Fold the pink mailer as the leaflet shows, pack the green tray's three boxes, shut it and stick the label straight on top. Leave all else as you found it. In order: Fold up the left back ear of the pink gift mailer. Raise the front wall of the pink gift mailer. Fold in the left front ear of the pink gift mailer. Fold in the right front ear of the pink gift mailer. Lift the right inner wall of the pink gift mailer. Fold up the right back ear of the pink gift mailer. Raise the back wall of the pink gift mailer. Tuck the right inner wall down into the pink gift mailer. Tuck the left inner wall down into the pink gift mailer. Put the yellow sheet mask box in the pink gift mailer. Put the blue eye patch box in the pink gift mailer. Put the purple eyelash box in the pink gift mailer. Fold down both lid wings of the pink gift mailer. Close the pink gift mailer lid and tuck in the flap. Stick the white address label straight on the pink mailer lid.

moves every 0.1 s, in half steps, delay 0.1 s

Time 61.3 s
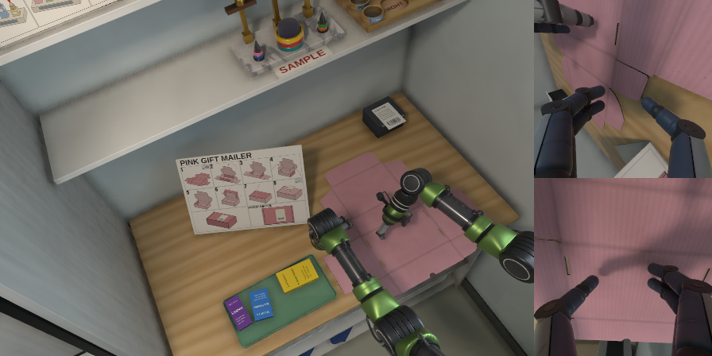C556 R553845418500600500581499559068t500457645i512542647m488542647e624783363 L510839416543576548435563458050t500534645i512467647m488467647e539789320

R503520497
R503516497
R503518497
hold
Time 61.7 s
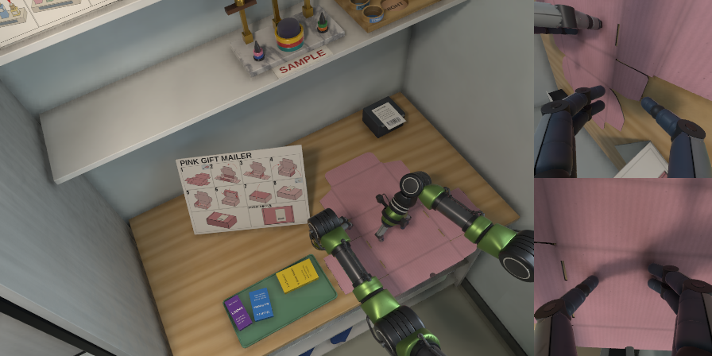C556 R552847418500600501581500558068t500457645i512542646m488542646e623782363 L510838415543576548435563458050t500534645i512467647m488467647e539789320

R504518499
hold
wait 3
L500500503
Rm500499501 L501500504
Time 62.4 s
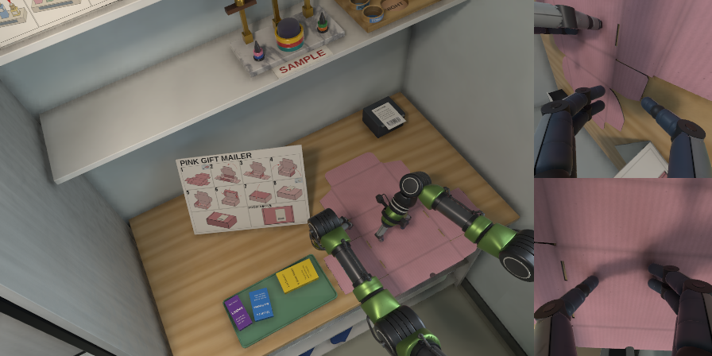C556 R552847418500600501581500558068t500457645i512542646m488542646e623782363 L510839415543576548435563458050t500534645i512467647m488467647e539789320

Ri500500501 L501500504
hold
hold
Rt500499501m500499502
hold
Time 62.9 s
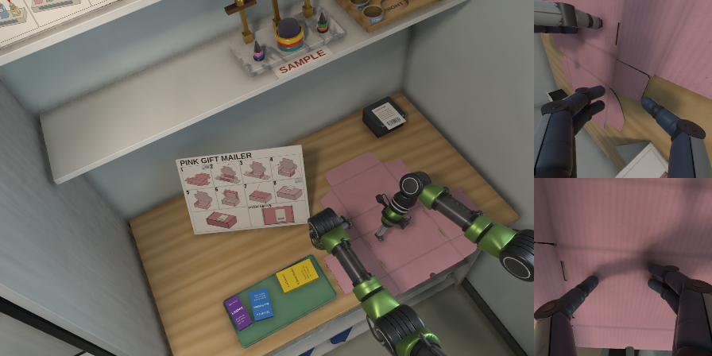C556 R552847418500600501581500558068t500457646i512542646m488542646e623782363 L510839416543576548435563458050t500534645i512467647m488467647e539788321

L500502500
Ri500500501 L501510502
L503518503
Rt500499500m500500501 L505522503
L507522505
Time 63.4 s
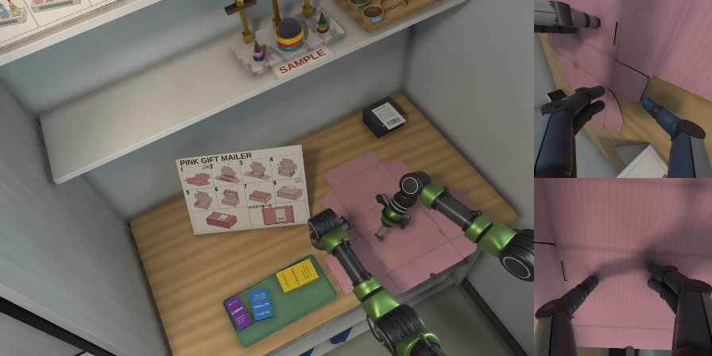C556 R552847418500600501581500558068t500457646i512542647m488542647e623781363 L510840416543576548435563458050t500534645i512467647m488467647e539788321

L511518507
L515514508
L520508509
Rt500499500 L523504509
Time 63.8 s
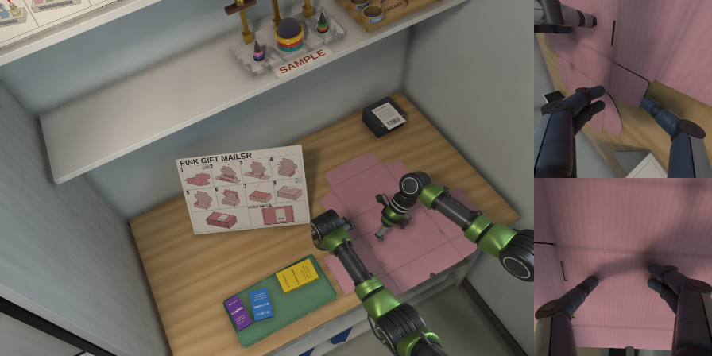C556 R552847418500600501582499558068t500457646i512542647m488542647e623781363 L512843417543576548435563458049t500533645i512467647m488467647e540788321

L519502507
Ri500501500 L515498506t500501501
L512496505
L511492504t500498501
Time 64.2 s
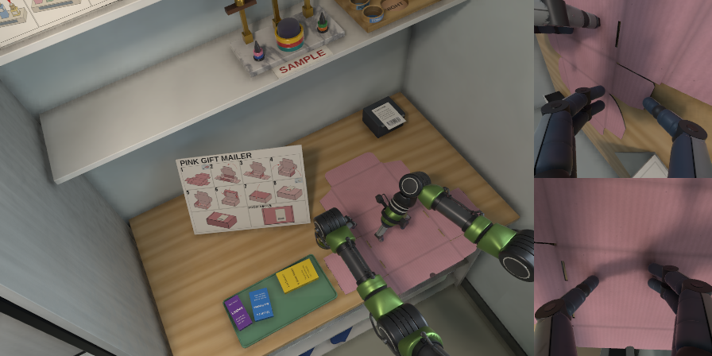C556 R552847418500600501582499558068t500458645i512542647m488542647e623781363 L513842418542577548434562458053t500537646i512467647m488467647e541788322

Rm500499500 L511486504t500496500
Rt500498500 L511480504t500494500
L514472504t500492499
L519466507t500490499
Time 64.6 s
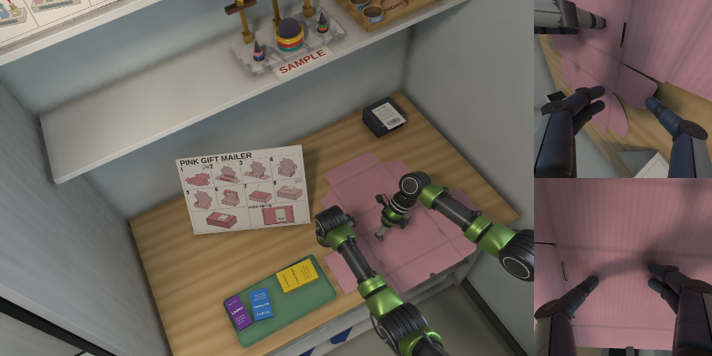C556 R552847418500600501582500558068t500457645i512542646m488542646e623781363 L514840418542577548434562458056t500540646i512467647m488467647e541788322

L523464509t500489499
Ri500500501 L527468511t500488499
L527476511t500487498
Ri500499501 L525486511t500487498
